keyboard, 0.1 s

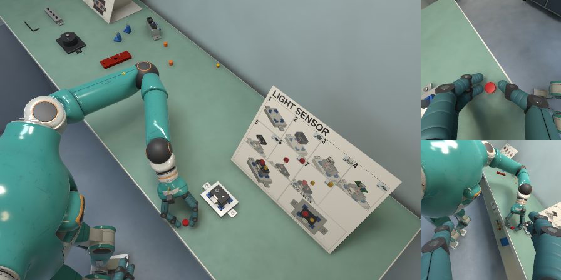R -224 698 127, -19 51 84, 83 -37 41, 126, tips 0 -75 146, 12 74 147, -12 74 147. L -75 935 354, 28 77 -58, -96 23 -16, 25, tips 0 21 145, 12 -21 147, -12 -21 147. Base. Camera 956, 0 82 57, 100 0 0

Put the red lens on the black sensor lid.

L> x8 middle 0 2 0
